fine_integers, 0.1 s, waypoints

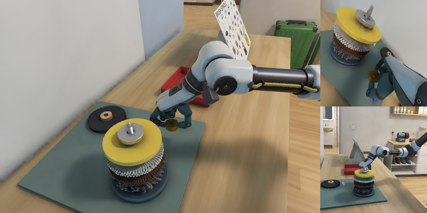R 485 -470 846, 0 0 -100, 100 -8 0, 20, tips 18 23 107, 17 70 108, 7 45 62, -10 42 56, -22 42 51. Base. Camera 484 -57 1250, 6 -78 -62, -100 -2 -6
48505,-46974,84629,-23044,-21299,44,1994,1751,2273,10654,1734,6983,10824,653,4549,6246,-978,4216,5600,-2186,4153,5134,0,0,0

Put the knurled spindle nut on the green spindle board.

47029,-46869,82262,-24569,-19520,32,412,1724,3131,10346,1895,5894,10409,657,4473,6319,-986,4235,5569,-2105,4065,5223,-19,27,3
